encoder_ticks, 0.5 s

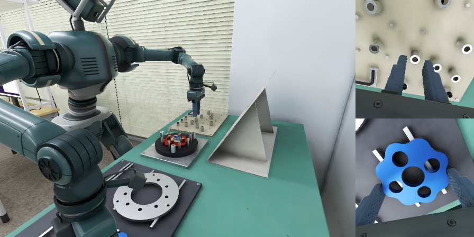R joints 83 52 -101 60 -86 74 -63, 543 -444 22, 0 0 -100, 94 -34 0, 92. L joints 84 58 -98 107 -97 79 50, 433 272 48, 0 0 -100, 0 -100 0, 25. Torso joints 372. Base. Camera 780 -574 363, -44 82 -35, 89 46 -3
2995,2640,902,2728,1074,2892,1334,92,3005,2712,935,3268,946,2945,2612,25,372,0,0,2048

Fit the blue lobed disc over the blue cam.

3067,2669,914,2853,1057,2966,1429,83,3005,2713,935,3268,946,2945,2612,25,372,0,0,2048
